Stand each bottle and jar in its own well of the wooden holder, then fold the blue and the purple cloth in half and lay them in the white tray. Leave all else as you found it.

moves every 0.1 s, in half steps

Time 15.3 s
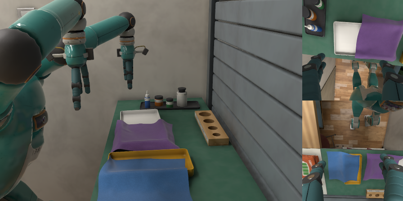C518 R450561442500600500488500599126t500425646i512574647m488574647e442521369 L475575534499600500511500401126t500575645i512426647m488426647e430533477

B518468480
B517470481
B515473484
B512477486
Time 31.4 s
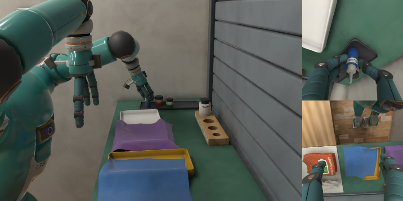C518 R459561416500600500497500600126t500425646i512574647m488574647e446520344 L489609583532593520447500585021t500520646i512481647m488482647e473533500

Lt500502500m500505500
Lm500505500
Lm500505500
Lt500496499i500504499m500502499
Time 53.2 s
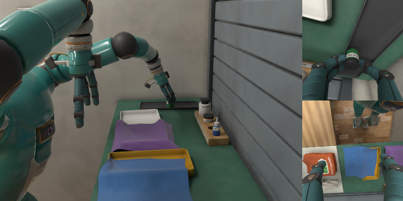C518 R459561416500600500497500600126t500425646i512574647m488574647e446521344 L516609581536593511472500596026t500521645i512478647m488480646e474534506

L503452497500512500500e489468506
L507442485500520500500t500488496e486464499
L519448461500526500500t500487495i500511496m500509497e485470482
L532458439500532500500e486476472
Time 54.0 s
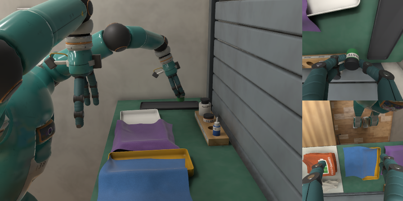C518 R459561416500600500497500600126t500425646i512574647m488574647e446521344 L528595557537593496512500599025t500521645i512478647m488480646e469526497

L547498406500526500500
L547500406500526500500
L547498406500526500500
L547498408500526500500e499528467
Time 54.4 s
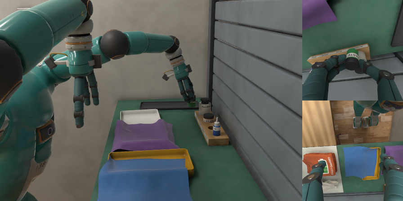C518 R459561416500600500497500600126t500425646i512574647m488574647e446521344 L538595536535593489531500595025t500521645i512478647m488480646e469531488

L547500408498526500500e498528471
L547502408498528500500
L544500411500532500500
L540502419500534500500
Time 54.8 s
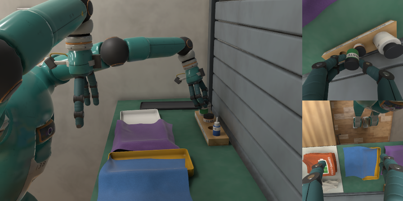C518 R459561416500600500497500600126t500425646i512574647m488574647e446521344 L548595517532593481551500586025t500521645i512478647m488480646e469536484

L538508428500532500500
L534516438500526500500
L521524460498520498500
L510524482498516498500
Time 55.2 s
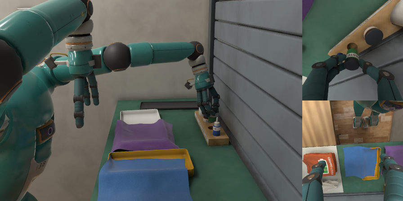C518 R459561416500600500497500600126t500425646i512574647m488574647e446521344 L554598506528593476565500576025t500521645i512478647m488480646e471541485

L503520495
L500512498e502500502
L500508500500500500500
hold
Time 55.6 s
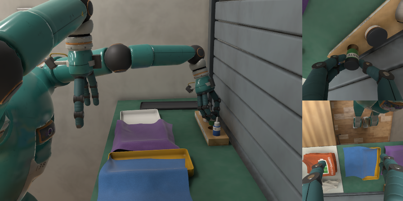C518 R459561416500600500497500600126t500425646i512574647m488574647e446521344 L554602505528593475568500574025t500521645i512478647m488480646e471542486

hold
hold
L497510503
L495520505
L498526502
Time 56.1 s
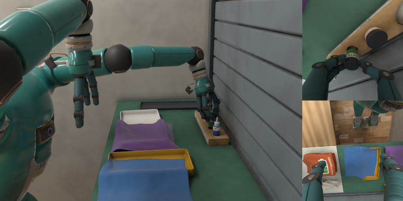C518 R459561416500600500497500600126t500425646i512574647m488574647e446521344 L553604506528593475568500574025t500521645i512478647m488480646e471543486

L500524500
L500524500e503524495
L500522500e503524495
L500516500
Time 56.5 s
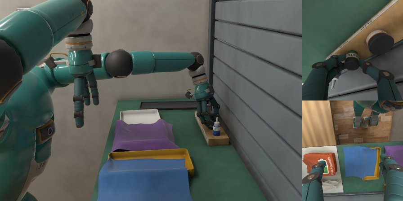C518 R459561416500600500497500600126t500425646i512574647m488574647e446521344 L553609505528593475568500574025t500521645i512478647m488480646e472547485

L500510500t500491497i500509497m500507498
L500506500t500497499i500503499m500502499
L500504500t500501500i500499500m500499500
L500504500t500502500i500498500m500498500
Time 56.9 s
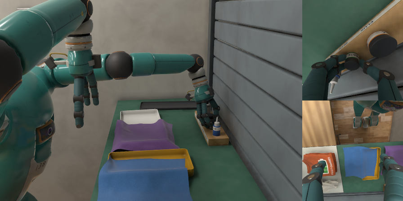C518 R459561416500600500497500600126t500425646i512574647m488574647e446521344 L554610506528593475568500574027t500522645i512478647m488479646e472548485

Lt500503500i500496500m500496500
Lt500503500i500495501m500495500
Lt500508500i500490501m500492500
Li500489501
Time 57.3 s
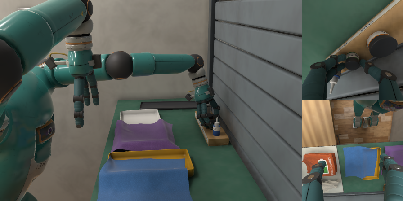C518 R459561416500600500497500600126t500425646i512574647m488574647e446521344 L554610506528593475568500574035t500527646i512476646m488474646e472548485

Lt500505500i500488501
Li500489500
L498498500
L493480505
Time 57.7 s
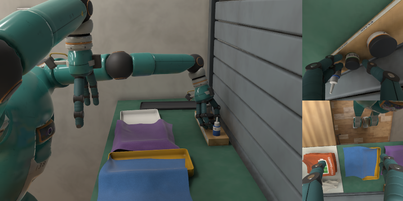C518 R459561416500600500497500600126t500425646i512574647m488574647e446521344 L553610506528593475568500574047t500532646i512466646m488470646e472548485

L488456510498500498500t500495500i500505501m500505500
L488434510497494493500i500511500
L489424512492488488500t500495500i500512500
L496422520488482481500t500495500i500511500m500505500
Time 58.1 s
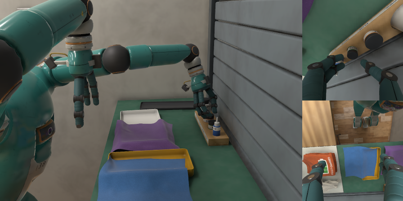C518 R459561416500600500497500600126t500425646i512574647m488574647e446521344 L551598508533590473564499576037t500527646i512472647m488474646e470541482

L503426535487476477500t500495500i500505500m500505500e486472489
L507428555487474477500t500499500i500501500m500501500e497484503
L510430568485476476500t500495499i500503499m500503499e502486517
L513434574485476474500t500499500i500501500m500501500e507484526
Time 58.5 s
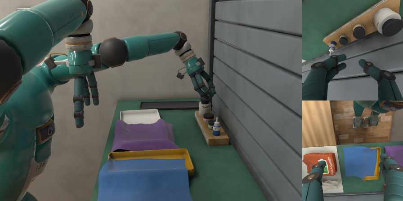C518 R459561416500600500497500600126t500425646i512574647m488574647e446521344 L553582518553580472549498587029t500523645i512477646m488477646e468536483

L511440572487476475500t500495498i500504499m500504499e507484526
L509446563488478479500t500492498i500506499m500506499e509498523
L507456551490482481500t500501500i500500501m500500501e513514517
L506470538493488486500i500499501e512520513
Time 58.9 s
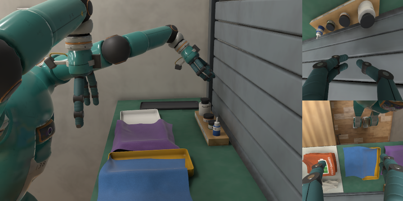C518 R459561416500600500497500600126t500425646i512574647m488574647e446521344 L555569532569568475534499594019t500517644i512482646m488482646e470536487

L505480524496492491500m500497501
L502490511t500502501
hold
L500500500
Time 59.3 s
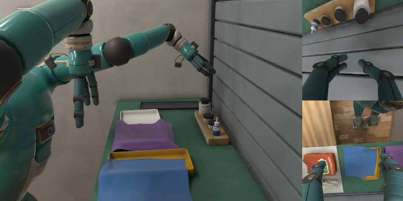C518 R459561416500600500497500600126t500425646i512574647m488574647e446521344 L556567535573564477531499595026t500522645i512480647m488479647e471537488

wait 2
L500500500498500500500
Le506522499
L500500500500500500500e516554501
Le520570504
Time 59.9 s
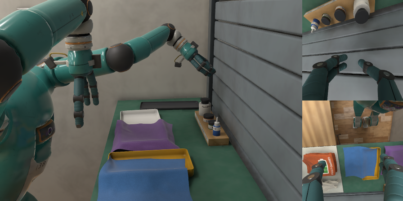C518 R459561416500600500497500600126t500425646i512574647m488574647e446521344 L556567536573564477531500595026t500522645i512480647m488479647e472542489

Le516572510
Le515574516
L500502500e514572521
Le512570529
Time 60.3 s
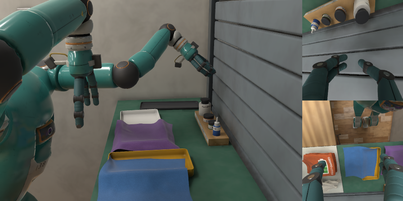C518 R459561416500600500497500600126t500425646i512574647m488574647e446521344 L556567535573564477531500595026t500522645i512480647m488479647e476557492

L500502500e509566533
Le508560539
Le505562544
Le503558550
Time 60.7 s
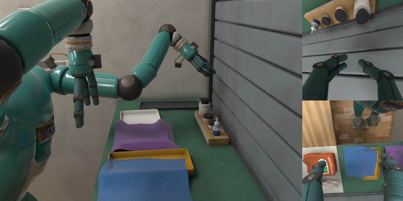C518 R459561416500600500497500600126t500425646i512574647m488574647e446521344 L556566535573564477531500595026t500522645i512480647m488479647e477571500

L500502500500500500500e501552553
Le498548555
Le496544558
Le495538562
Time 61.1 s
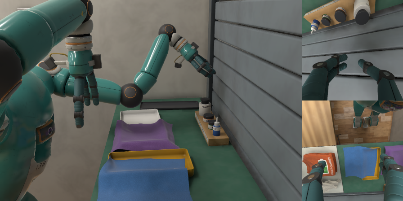C518 R459561416500600500497500600126t500425646i512574647m488574647e446521344 L556567535573564477531499595026t500522645i512480647m488479647e477582511

Le492532564
L500502502e489528567
Le490520555
L500502500
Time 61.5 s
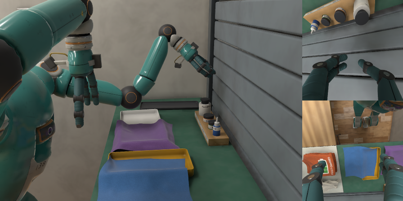C518 R459561416500600500497500600126t500425646i512574647m488574647e445521344 L556567536573564477531499595026t500522645i512480647m488479647e475588524

hold
hold
hold
R501504506500494500500t500501500i500499500m500499500 L490500498502504502500
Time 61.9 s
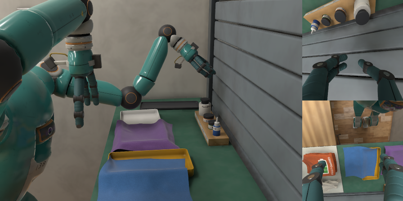C518 R459561416500600500496500600126t500425646i512574647m488574647e446521344 L556567535573564476531500595026t500522645i512480647m488479647e475588525

R501510513500488500500t500510500i500490500m500490500 L479502495505510505500
R502518519500482500500t500512500i500488500m500488500 L464506494510516508500e496504520
R503524525500478500500t500511500i500489500m500489500 L455506492514520509500e487512559
R503528531500474500500t500508499i500490499m500490499 L445508490516524512500e470512612
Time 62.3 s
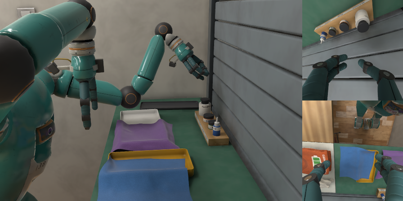C518 R460566420500600500482500598107t500437646i512561647m488561647e449521346 L548568533566570474543494590026t500522645i512480647m488479647e474589531

R503530535500470500500t500507500i500489500m500489500 L437514488517526514500e459500632
R504532538500468500500t500506500i500489500m500489500 L432516485517528516500e456486619
R504534538500466500500t500506500i500488500m500488500 L430516483517530516500e458476597
R504534538500466500500t500507500i500489500m500489500 L430514483517532516500e462468582
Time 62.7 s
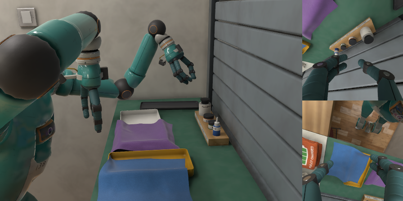C518 R461572428499600500459500591086t500445646i512548647m488548647e456522353 L533571530552581472561487578026t500522645i512480647m488479647e465588555

R504534538500466500500t500507500i500489500m500489500 L430514485517532516500e464466570
R506534538500466498500t500508500i500488500m500488500 L430514485517532516500e469462559
R506534540500466498500t500509500i500488500m500488500 L430512483517530516500e471460549
R504534540500464500500t500509500i500488500m500488500 L432512483517530516500e472458543
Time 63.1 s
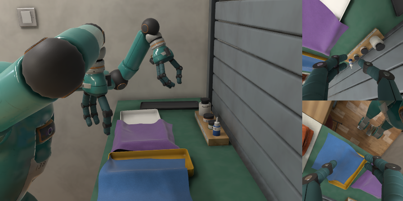C518 R461580437500600500437500577064t500454646i512535647m488535647e463524361 L517574526537589474578485560026t500522645i512480647m488479647e458580568

R504534538502464500500t500509500i500488500m500488500 L432512483519530516500e476458536
R504534538502466500500t500509500i500488500m500488500 L432512483519530516500e477460532
R504534538500466500500t500512500i500494500m500494500 L430510483517530516500e478460528
R504534540500466500500t500512500i500495500m500495500 L430512483517530516500e481460522
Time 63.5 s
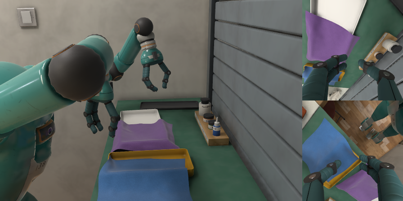C518 R462587445499600500419500558041t500466646i512524647m488524647e470528369 L502577523521596481591488540026t500522645i512480647m488479647e453571575

R504534540500466500500t500512500 L432512483517530514500e484460517
R504534538500466498500t500502499i500496499m500496499 L434514482519530514500e487462514
R504534538500466498500t500509498i500491498m500491498 L434514482519530516500e492466508
R506532540500466500500t500503500i500499500m500499500 L436518484519530516500e492464507
